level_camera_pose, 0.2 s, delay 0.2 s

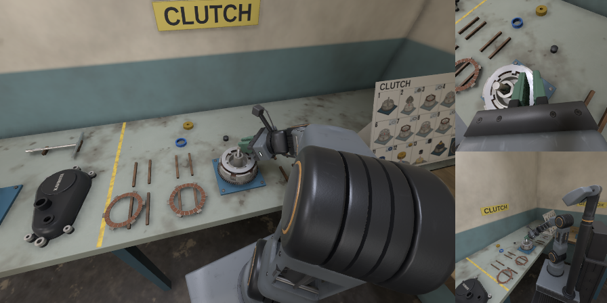R 57 426 444, -69 55 47, 52 -7 85, 11. Base. Head -23 46. Camera 521, 0 72 70, 100 0 0
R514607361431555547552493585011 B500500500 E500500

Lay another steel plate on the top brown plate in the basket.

R514608361431555547552493585000
